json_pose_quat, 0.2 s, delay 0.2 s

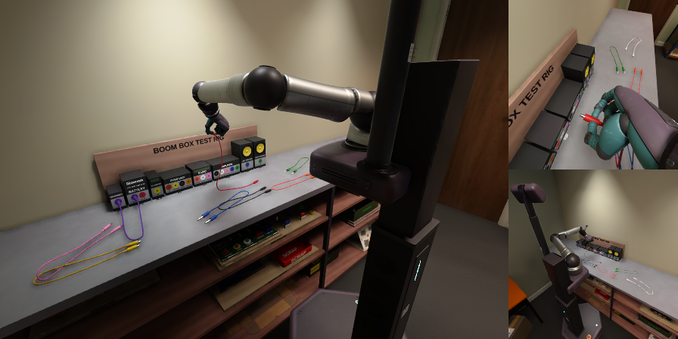R 613 257 269, 50 17 -85, 0 -98 -20, 0, tips 18 36 106, 19 56 107, 6 45 62, -10 44 55, -22 42 50. Base. Camera -312 692 515, 76 -53 -38, -58 -81 -3
{"arm": {"position": [0.613, 0.257, 0.269], "rotation": [0.096, -0.961, 0.025, -0.257], "gripper": 0.000, "thumb": [0.018, 0.036, 0.106], "index": [0.019, 0.056, 0.107], "middle": [0.006, 0.045, 0.062], "ring": [-0.010, 0.044, 0.055], "little": [-0.022, 0.042, 0.050]}, "base": [0.000, 0.000, 0.000]}

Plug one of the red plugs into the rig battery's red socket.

{"arm": {"position": [0.613, 0.256, 0.270], "thumb": [0.020, 0.049, 0.099], "index": [0.021, 0.044, 0.100]}, "base": [0.000, 0.016, 0.000]}
